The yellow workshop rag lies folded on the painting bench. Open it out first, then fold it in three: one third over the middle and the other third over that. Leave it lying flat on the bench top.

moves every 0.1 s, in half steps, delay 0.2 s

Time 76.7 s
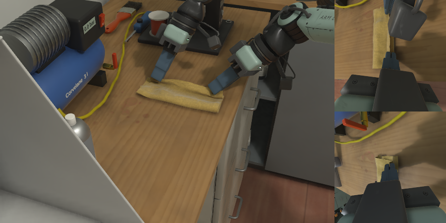C539 R490631442454582466519547586002e591580446 L523630430430571502548546574001e591570361

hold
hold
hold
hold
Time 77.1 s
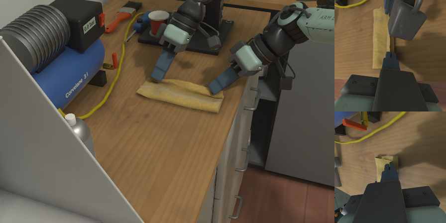C539 R490631442454582466519547586002e591580446 L523630430430571502548546574001e591570361

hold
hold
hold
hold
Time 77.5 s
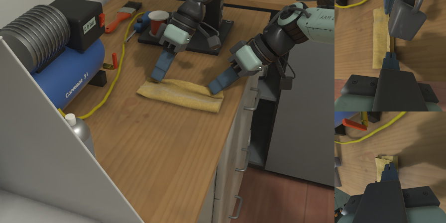C539 R490631442454582466519547586002e591580446 L523630430430571502548546574001e591570361

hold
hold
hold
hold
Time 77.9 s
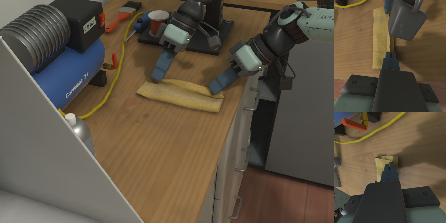C539 R490631442454582466519547586002e591580446 L523630430430571502548546574001e591570361

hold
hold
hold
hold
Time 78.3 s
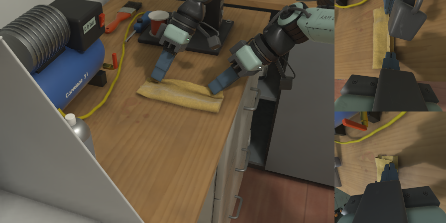C539 R490631442454582466519547586002e591580446 L523630430430571502548546574001e591570361

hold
R500498500509500496527 L500498500509500496527
R500498500520500492500 L500498500520500492500
R500498500530500490500 L499496498531500487500
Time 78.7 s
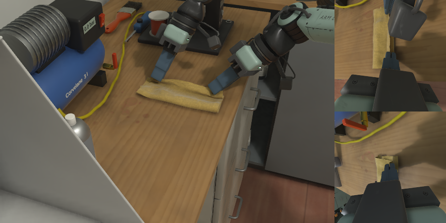C539 R490631442454582466520546586002e591580446 L523630430430571502548546574004e591570361

R500500500536500487500 L499500498537500485500
R501502502540500486500 L501502502539500484500
R502504504541500483500e476490462 L502504504540500486500
R501506508539500484500 L502504506540500486500
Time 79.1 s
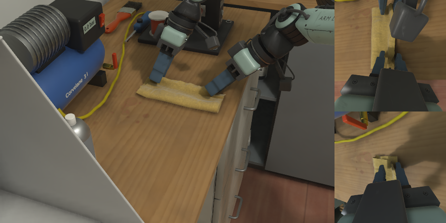C539 R490631442459589481522530593029e589577442 L523630430435575514551529581028e589566355

R503506514536500487500 L505502511536500487500
R509504527529500491500 L510502524526500489500
R516498539 L517500541517500493500
R517484547509500496500 L517486547509500496500
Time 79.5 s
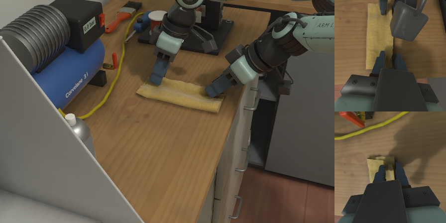C539 R491632444468595501523507597029e585575436 L524631431441575531552507585028e586562348

R519466546506500498500 L518468544
R523440530 L523440530
R529418514 L531418513
R543406493 L543404493
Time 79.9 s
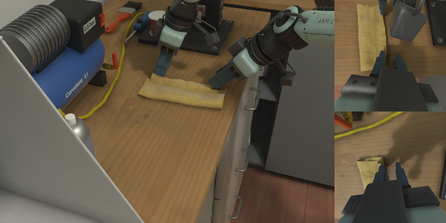C539 R494629451470595507523500597029e585574436 L527628438443574535552500585028e586563350

R551406481 L551406481
R548422476 L548422476
R539442480 L537442480
R523466488 L523468488
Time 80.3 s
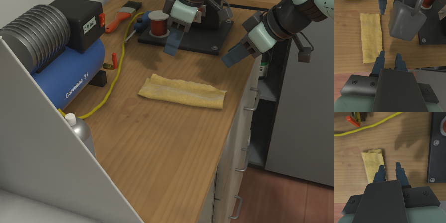C539 R501614450470595507524500597029e591567434 L534612437443574535553500585028e590558347

hold
hold
L500500500
hold
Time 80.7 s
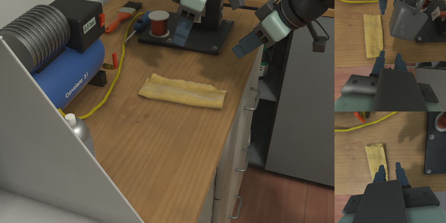C539 R505608448470595507524500597029e596562433 L538607435443574535553500585028e593554343

hold
R480516489500500500517 L484516492500498500514
R459534478 L465534484502494499500
R431558463 L441560472500490500500
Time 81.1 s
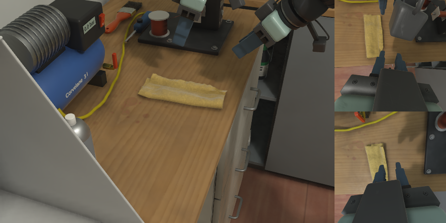C539 R505608448470595507524500597029e596562433 L538607435443574535552500585028e593554343

R418570458 L427574465500486500500
R417574456 L430576466500486500500
R428570462500502500500 L443570471500490500500
R453564474 L465562482500494500500
